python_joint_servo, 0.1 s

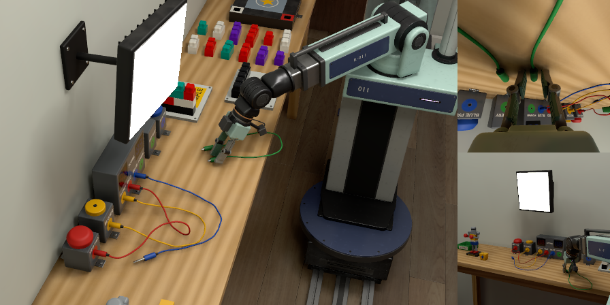R joints 47 80 36 14 -4 -51 9, 458 -455 799, 29 -39 -88, 81 59 0, 26. Torso joints 598. Base. Camera 1978 -109 2120, -75 -15 -64, -24 97 4
arm.servo_j([0.819, 1.394, 0.036, 0.014, -0.074, -0.895, 0.149])
arm.gripper.move(0.026)
torso.move(0.598)
base.move(0.000, 0.000, 0.000)

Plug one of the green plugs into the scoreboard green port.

arm.gripper.move(0.000)
